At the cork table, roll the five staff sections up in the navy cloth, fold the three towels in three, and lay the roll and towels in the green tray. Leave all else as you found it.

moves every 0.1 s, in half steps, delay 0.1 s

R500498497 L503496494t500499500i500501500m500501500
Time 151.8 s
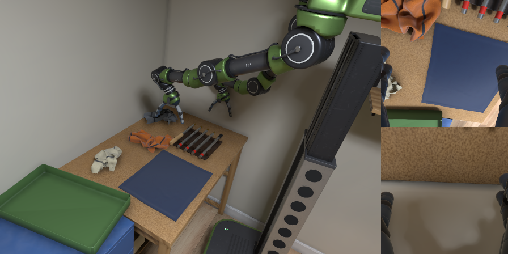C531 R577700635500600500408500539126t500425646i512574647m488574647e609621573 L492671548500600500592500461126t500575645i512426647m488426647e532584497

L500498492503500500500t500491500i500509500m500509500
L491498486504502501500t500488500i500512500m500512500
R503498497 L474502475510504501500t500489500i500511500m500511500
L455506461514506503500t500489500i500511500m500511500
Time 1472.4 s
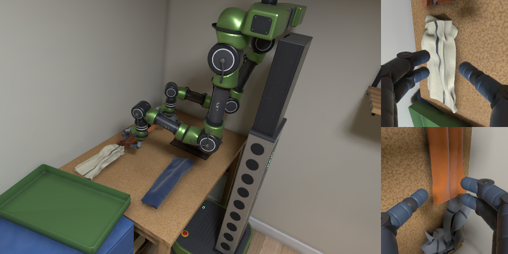C531 R472699588445579527429438534040t500471646i512528646m488528646e576655579 L443699525451579537564561454034t500526645i512475646m488475646e540657485

R530496566503502506500 L539508578508506486500t500495498i500504499m500504499
R536496575503504506500 L544508589510508484500t500499500i500501500m500502500
R537496579503504506500 L547510595511508483500t500495499i500504499m500503499
R539496580503504506500 L547512597513510482500t500501501i500500501m500500501
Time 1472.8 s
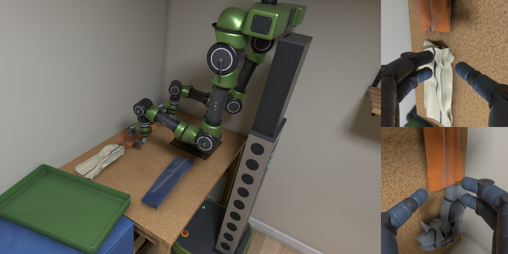C531 R477699599443577529431436534040t500471646i512528646m488528646e581656581 L449701538459581542567558454027t500522645i512478646m488478646e538657486

R537496582503504506500 L547512597513508482500t500496499i500503499m500503499
R537498582504504504500 L547512597513508482500t500502501i500498501m500499501
R537496582504504504500 L547510597513510482500t500502501
R539496580504504504500 L547510597513510482500t500503501
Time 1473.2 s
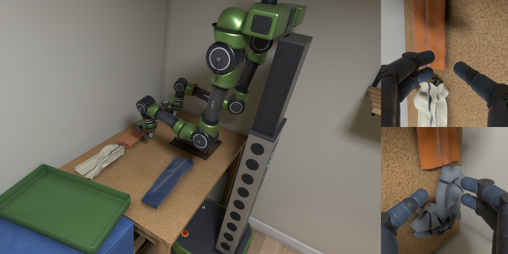C531 R483698613441575531434434535040t500471646i512528646m488528646e587656582 L457703555470582549571554454025t500521645i512479646m488479646e534657489

R539496580503504506500 L547512597513510482500
R539496580503504506500 L546512596513508482500
R539496580504504507500 L547512595511508480500
R539496580 L547510595511510480500
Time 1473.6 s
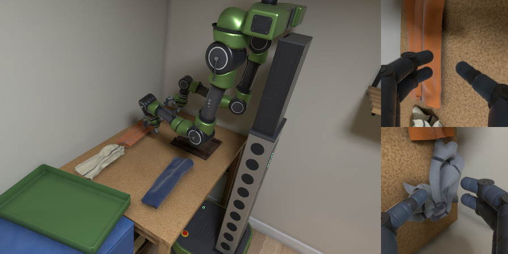C531 R489698627439573533436431535040t500471646i512528646m488528646e591657582 L465706572482581556574549454028t500523646i512478647m488478647e530656493

R539496580504504504500 L547510597513510482500
R537496582504504504500 L547512597513510482500
R537496582503504506500 L546512596513508482500
R537496579503504506500 L546512593513508482500
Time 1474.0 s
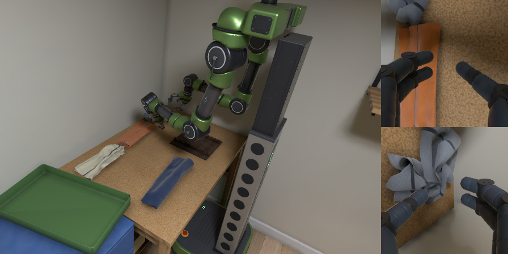C531 R496697641438570535439429535040t500471646i512528646m488528646e592657582 L473708589494578562577543453028t500523646i512478647m488478647e524655500

R534496573504504504500 L543510587511508483500
R530496563504504504500 L539510578508508486500
R523498548 L529506556507506490500
R517498531503502503500 L520504537506504491500
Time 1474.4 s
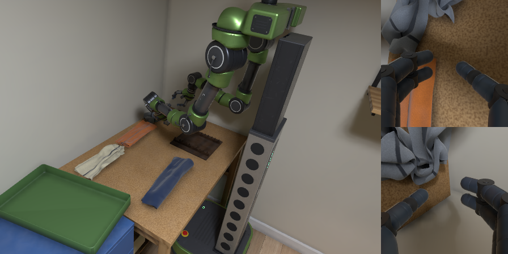C531 R501697654437568538442426535040t500471646i512528646m488528646e592657584 L481710605504575567579539452028t500523646i512478647m488478647e520652509

R510498516 L511500517
hold
hold
hold
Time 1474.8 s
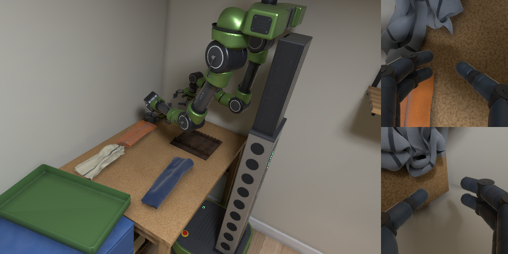C531 R503697657436567539443425534040t500471646i512528646m488528646e592657584 L483710608507573568579537452028t500523646i512478647m488478647e518651512

hold
hold
R500498497 L499500499
hold
R500498497
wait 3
Re497506503 Le500508500
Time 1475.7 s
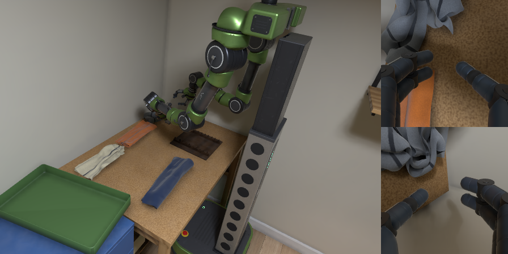C531 R503697657436567539443425534040t500471646i512528646m488528646e592657584 L482711608507573568579537452028t500523646i512478647m488478647e518651512

R501496499e496514504 Le501516499
Re494524506 Le503526497
Re493532507 L501496499e503534497
Re493538507 Le501540499
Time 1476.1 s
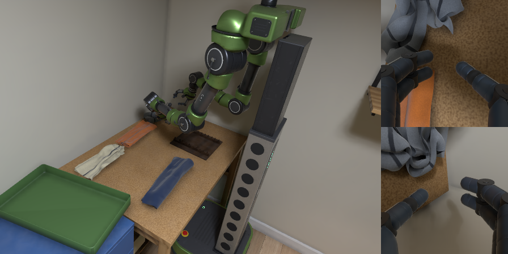C531 R503697657436567539443425534040t500471646i512528646m488528646e592659584 L482711608507573568579537452028t500523646i512478647m488478647e518653512

Re492544509 Le501546499
Re490548510 Le501550499
R500498497e487550510 Le500552500
Re486548511 Le497550500
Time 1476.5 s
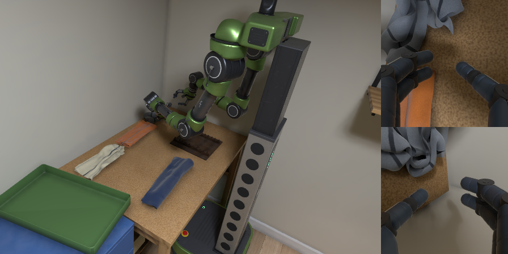C531 R503697657436567539443425534040t500471646i512528646m488528646e591666585 L482710608507573568579537452028t500523646i512478647m488478647e519660511

Re486546511 L500498497e499546501
Re486542511 L500500497e497542503
Re489536511 Le497538503
R501500499e490530510 L501500499e497530503
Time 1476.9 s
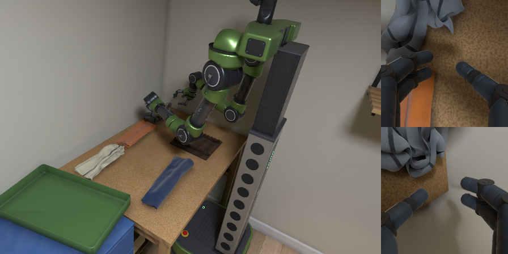C531 R502697657436567539443425534040t500471646i512528646m488528646e589674587 L482710608507573568579537452028t500523646i512478647m488478647e518669511

Re492522509 Le499522501
hold
hold
hold
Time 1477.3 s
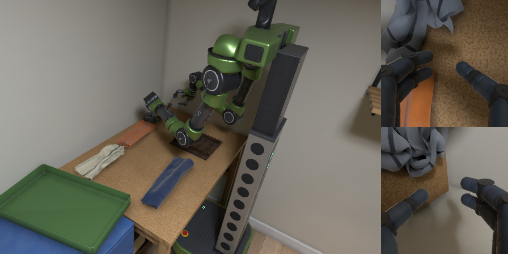C531 R502697657436567539443425534040t500471646i512528646m488528646e588679588 L482710608507573568579537452028t500523646i512478647m488478647e518673512

L501500499t500499500i500502500m500501500
L503502503501500499500t500497499i500503499m500502499
L504506507504500496500t500490497i500508498m500507498
L509514517506502491500t500497499i500503499m500503499
L513520527510504487500t500492497i500507498m500507498
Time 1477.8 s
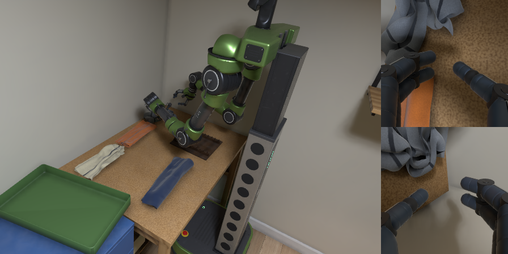C531 R502697657436567539443425534040t500471646i512528646m488528646e588679588 L483711609508572569580537452018t500517644i512483646m488482645e518673512

L516526538511506483500t500504502i500498501m500499501
L519530544514508480500t500504502
L520534545515508479500
L520534545517508477500m500498501
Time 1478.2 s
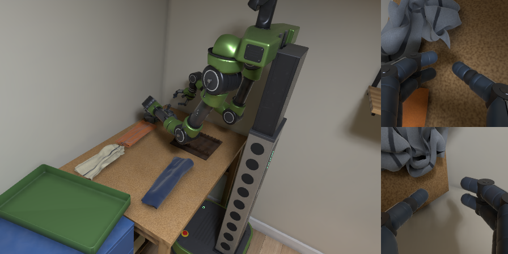C531 R502697657436567539443425534040t500471646i512528646m488528646e588679588 L485716616518566573581532451020t500519645i512482646m488482646e515671515

L520530542515508479500
L517526537513506482500
L513520527510504487500
L509514517506502491500
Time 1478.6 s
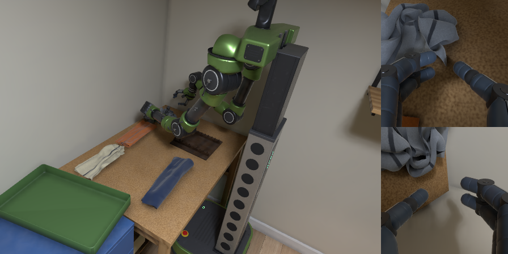C531 R502697657436567539443425534040t500471646i512528646m488528646e588679588 L489721624530556577583525450021t500520645i512482646m488481647e510666523

L506506508504502496500
hold
hold
hold
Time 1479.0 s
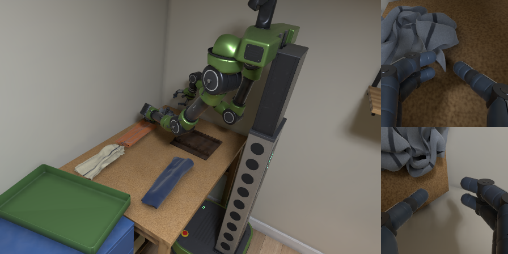C531 R503697657436567539443425534040t500471646i512528646m488528646e588679588 L490722625531554578583525450021t500520645i512482646m488481647e509665525

L500500500
L499502504
L497506508
L499510513
L501512516
